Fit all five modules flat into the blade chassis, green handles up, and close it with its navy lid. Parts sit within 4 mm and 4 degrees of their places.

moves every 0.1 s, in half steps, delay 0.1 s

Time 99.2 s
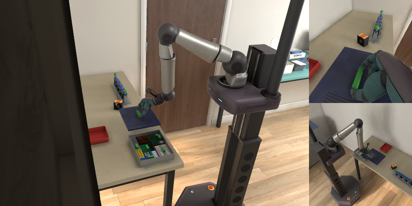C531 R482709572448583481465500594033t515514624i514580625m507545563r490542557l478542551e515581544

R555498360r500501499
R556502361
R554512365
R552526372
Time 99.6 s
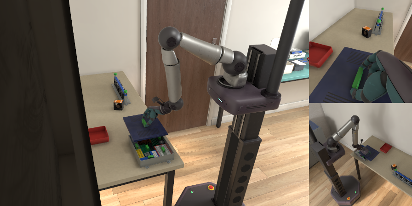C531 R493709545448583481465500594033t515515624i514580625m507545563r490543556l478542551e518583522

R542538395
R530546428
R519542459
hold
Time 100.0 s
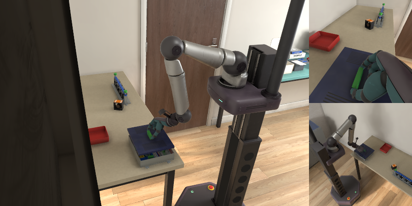C531 R499714529448583481465500594033t515514624i514580625m507545563r490543556l478542551e518588512

R505510496
hold
hold
Rt501518497
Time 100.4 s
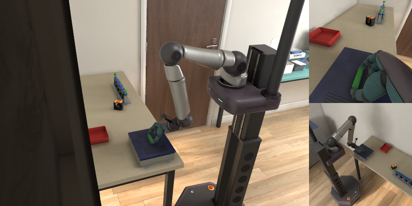C531 R500718527448583481465500594033t515515624i514580625m507545563r490543556l478542551e518592510

hold
hold
hold
R501498504
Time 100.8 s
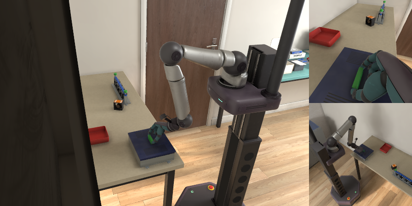C531 R500718527448583481465500594033t514515624i514580625m507545563r490543556l478542551e518592510

hold
hold
hold
hold
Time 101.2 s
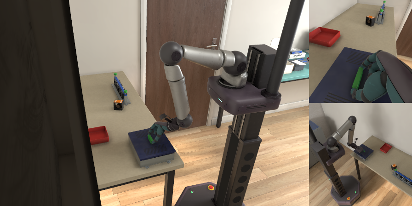C531 R500718527448583481465500594033t514515624i514580625m507545563r490543556l478542551e518592510

R501500502
R500502500
R500506500
R502508499
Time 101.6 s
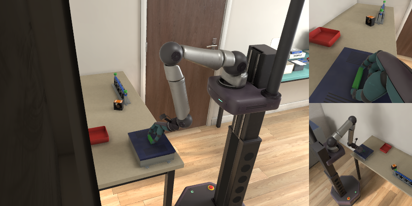C531 R500719527448583481465500594033t514515624i514580625m507545563r490543556l478542551e518593510

R503508500
R501508502
R501508502
R501508502
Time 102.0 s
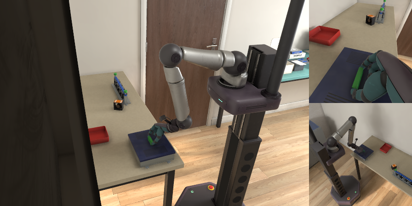C531 R500720527448583481465500594033t514515624i514580625m507545563r490543556l478542551e518595510

R502508503
R502508503
hold
hold
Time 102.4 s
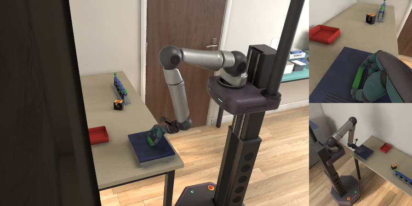C531 R500722527448583481465500594033t514514624i514580625m507545563r490543556l478542551e517596510

hold
R501498502
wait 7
Rt500513499i501487499
Rt500504500i500496500
Rt500499500i500501500
Rt500497500i500503500
Rt500494500i500505500m500500501r500500501
Rt500491500i500508500m500499505r500498503l500499501
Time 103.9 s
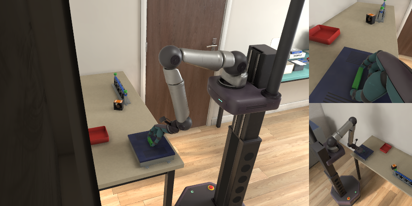C531 R500722527448583481465500594037t514512624i514583625m507545563r490543556l478542551e517596510

Rt501494500i501505500m500500506r500498506l500498505
Rm500500506r500499504l500499504
R501498502m500500505l500499503
R501488502m500499505r500500502l501498503
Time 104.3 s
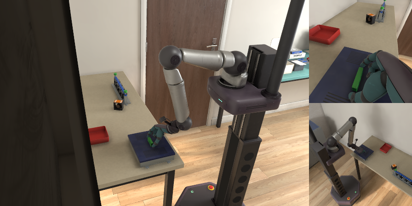C531 R500722527448583481465500594047t515505624i515588625m507544570r490541561l478540555e517596510

R502476503l501499503
R507454505r500500502
R512436508r500500502l500500502
R523418510r500500502
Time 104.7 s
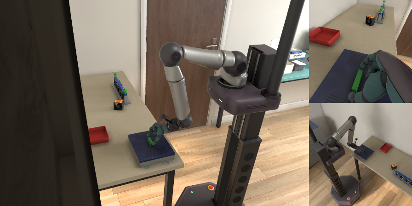C531 R500716527448583481465500594046t515505624i515588625m507544574r490541564l479539558e519590511

R531412514r500500502l500500501
R537418514
R531434514
R522460508
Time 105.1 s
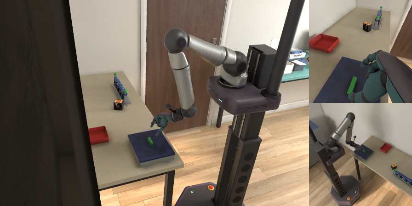C531 R505703529448583481465500594046t515505624i515588625m507544574r490541566l478538559e522579512

hold
R504494502
hold
hold
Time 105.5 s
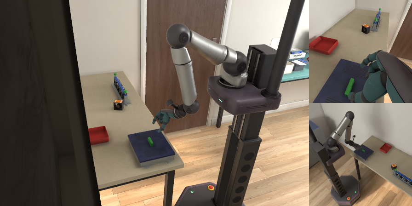C531 R507700530448583481465500594046t515505624i515588625m507544574r490541566l478538559e524574513

hold
hold
hold
hold
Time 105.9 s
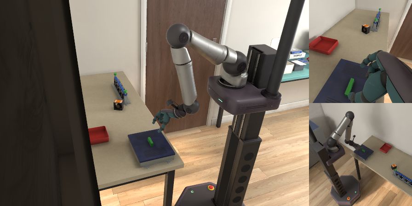C531 R507700530448583481465500594046t515505624i515588625m507544574r490541566l478538559e524574513

hold
hold
hold
hold
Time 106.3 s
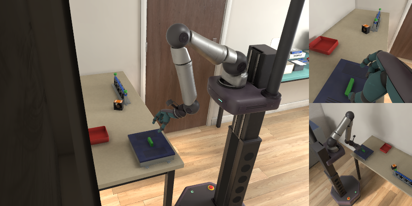C531 R507700530448583481465500594046t515505624i515588625m507544574r490541566l478538559e524574513

done
